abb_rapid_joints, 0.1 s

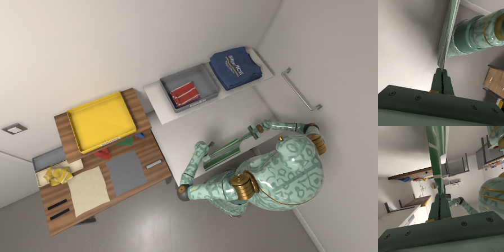R joints 21 52 -62 98 155 -51 81, 305 -105 962, -1 97 -23, -100 -1 0, 2. L joints 34 57 -57 119 101 -100 -5, 301 236 960, -17 -19 -97, -99 -1 17, 2. Torso joints 469. Base. Camera 95 591 2344, 32 -24 -92, -46 -88 7
T_ROB_R: MoveAbsJ [21.1,51.9,-62.1,97.5,154.5,-51.5,81.0], vmax, fine, tool0;
T_ROB_R: g_MoveTo 1.9;
T_ROB_L: MoveAbsJ [33.6,57.5,-57.5,118.8,101.0,-100.1,-5.4], vmax, fine, tool0;
T_ROB_L: g_MoveTo 1.9;
Set_torso [469.1];
Set_base [0.0,0.0,0.0];

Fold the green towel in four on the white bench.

T_ROB_R: g_MoveTo 2.9;
T_ROB_L: MoveAbsJ [33.6,57.4,-57.5,118.8,101.0,-100.2,-5.4], vmax, fine, tool0;
T_ROB_L: g_MoveTo 2.5;
Set_base [0.2,0.0,0.0];
